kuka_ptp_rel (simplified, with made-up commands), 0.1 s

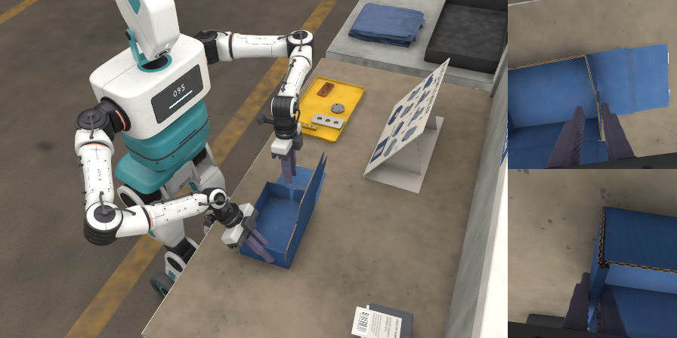R joints 81 42 -107 110 37 -56 75, 553 -132 40, 59 15 -79, -24 97 0, 9. L joints 93 31 -92 101 87 -84 83, 474 97 136, 11 -5 -99, -21 97 -7, 25. Torso joints 363. Base. Camera 1007 -686 1187, -45 52 -73, 80 60 -7

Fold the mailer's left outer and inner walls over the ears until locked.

R: PTP_REL {A1 0.04, A2 -0.04, A3 0.04, A4 -0.09, A5 0.17, A6 0.00, A7 -0.12}
R: GRIP(0.0)
L: PTP_REL {A1 0.04, A2 4.34, A3 -1.26, A4 2.02, A5 0.14, A6 1.19, A7 -2.93}
L: GRIP(54.7)
